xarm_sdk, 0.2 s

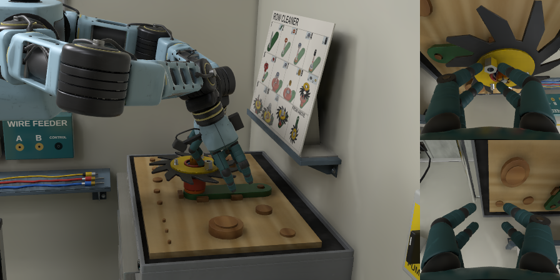R 475 -240 178, 42 0 -91, 0 100 0, 42, tips 19 -29 131, 19 29 131, -19 28 131, -19 -29 131. L 466 8 135, 2 38 -92, -100 6 0, 23, tips 19 20 131, 19 -19 131, -19 -20 131, -19 19 131. Base. Camera 217 -1198 563, 19 93 -30, 98 -19 4
right.set_servo_cartesian([474.7, -239.9, 178.1, 179.7, 25.1, 179.8])
right.set_gripper_position(318)
right.move_thumb(19.0, -29.1, 130.8)
right.move_index(18.6, 28.9, 130.8)
right.move_middle(-18.6, 28.5, 130.8)
right.move_ring(-18.6, -28.6, 130.9)
left.set_servo_cartesian([465.5, 8.4, 135.1, 179.9, 22.6, -93.5])
left.set_gripper_position(172)
left.move_thumb(19.1, 19.5, 131.4)
left.move_index(18.6, -19.3, 131.1)
left.move_middle(-18.6, -19.6, 131.0)
left.move_ring(-18.6, 19.0, 130.9)
base.move(0.0, 0.0, 0.0)

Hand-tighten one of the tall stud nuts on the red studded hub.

right.set_servo_cartesian([474.7, -239.7, 178.1, 179.8, 25.1, 179.8])
right.set_gripper_position(314)
right.move_thumb(19.1, -28.4, 130.7)
right.move_index(18.6, 28.8, 130.4)
right.move_middle(-18.6, 28.8, 130.9)
right.move_ring(-18.6, -28.9, 131.0)
left.set_servo_cartesian([456.3, 6.9, 134.4, 180.1, 22.6, -59.9])
left.move_thumb(19.1, 19.4, 131.3)
left.move_index(18.6, -19.1, 131.0)
left.move_middle(-18.6, -19.0, 131.1)
left.move_ring(-18.6, 19.2, 131.0)
